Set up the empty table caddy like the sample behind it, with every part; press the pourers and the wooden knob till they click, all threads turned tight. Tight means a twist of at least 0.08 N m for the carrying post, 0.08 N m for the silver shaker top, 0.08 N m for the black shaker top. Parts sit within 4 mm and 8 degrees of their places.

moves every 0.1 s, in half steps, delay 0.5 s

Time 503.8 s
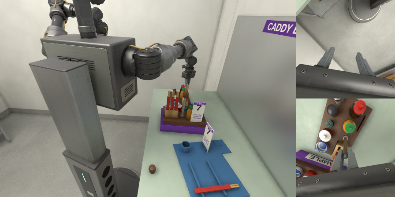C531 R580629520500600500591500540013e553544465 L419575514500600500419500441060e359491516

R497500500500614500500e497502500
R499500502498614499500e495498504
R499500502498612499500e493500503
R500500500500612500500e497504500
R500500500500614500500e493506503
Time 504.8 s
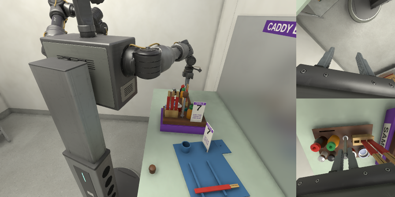C531 R579629520500600500497500400013e551547467 L419575514500600500419500441060e359491516

R500500500498614499500e497500500
R501500498499614502500e500500500
R501500498500614500500e501500498
R501500498500614500500e501500498
R501500498499614502500e492506504
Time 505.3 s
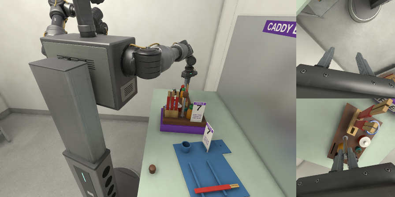C531 R580629520500600500411500455013e549547467 L419575514500600500419500441060e359491516

R501500498499614502500
R501500498500608500500
R498500499500568500500
R498500499500524500500
hold
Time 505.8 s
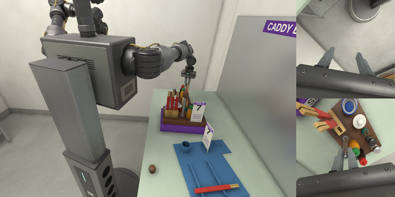C531 R580629520500600501418500557013e549547467 L419575514500600500419500441060e359491516

hold
R500500500500502500512
hold
R500500500500500500500
hold
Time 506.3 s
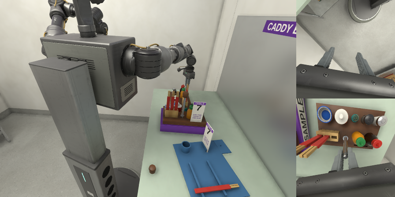C531 R580629520500600500475500597013e545551470 L419575514500600500419500441060e359491516

R500496500
R500488500
R500480500e511480495
R500472500e519470491
R500466500
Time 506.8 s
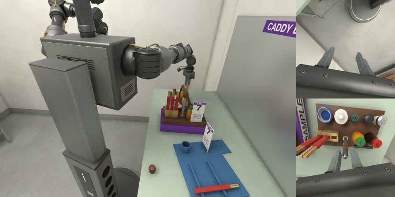C531 R580630520500600500476500597025e545551470 L419575514500600500419500441060e359491516

R500462497
R501460498
R505462494499498502500
R511468488498498503500
R521482478496498505500
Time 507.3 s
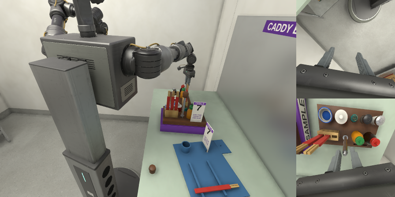C531 R580625520500600500476500597025e547546469 L419575514500600500419500441060e359491516

R531494471496496505500
R538504458496496505500e547486470
R540510445498496506500e575480448
R532512432498496506500e587472424
R521510424498496506500
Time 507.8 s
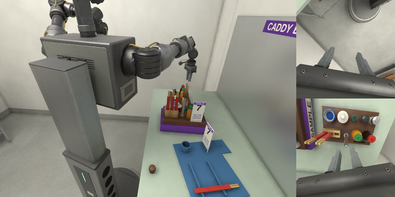C531 R582615519498600499475500597025e549540467 L419575514500600500419500441060e359491516

R507508426498496506500
R495508432496496505500
R487506443496496505500
R484504457496496505500e532488452
R488504469e521490468
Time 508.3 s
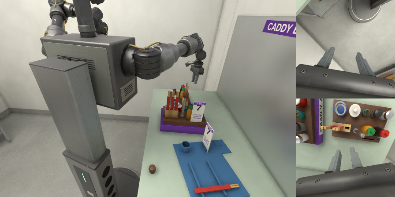C531 R591617504494600496471502596025e568535452 L420575515500600500419500441060e359491516

R491504479e512494479
R495504489e505492489
R498502496499500502500e500498500
hold
hold
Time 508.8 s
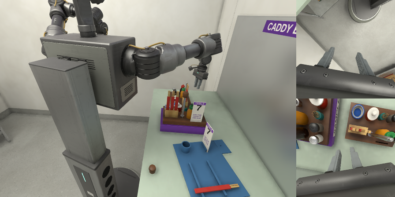C531 R590619489490599494468503595025e580532436 L419575514500600500419500441060e359491516

R500498500
R501488498e501488498 L500490500e498492499
R501474498e501472498 L500472500e498476499
R500458500e501460498 L500458497e498462499
R497450500e501456498 L500450497e500454497
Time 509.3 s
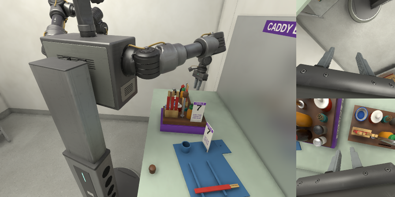C531 R589620487489599493468503595025e580532435 L419575514500600500419500441060e359491517

R498450499e501456498 L498452499e500454497
R501458498e501458498 L500458500e500458500
R500470500e500464500 L500470500e502466504
R499486502e499478502 L500484500e501480506
R500498500
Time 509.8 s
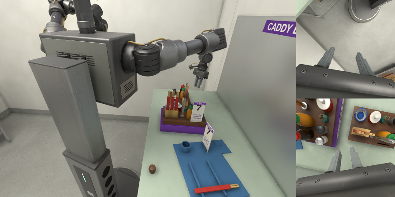C531 R589613487489599493468503595025e580524435 L420568514500600500419500441060e359483516

hold
hold
L500498500
hold
B500500493
